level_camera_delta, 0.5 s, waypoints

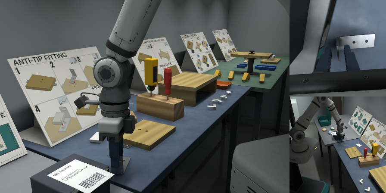R -74 336 599, 0 100 0, 18 0 98, 24. Base. Camera 1179, 0 28 96, 100 1 0

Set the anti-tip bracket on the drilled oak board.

R501515500500500500476 B500500500
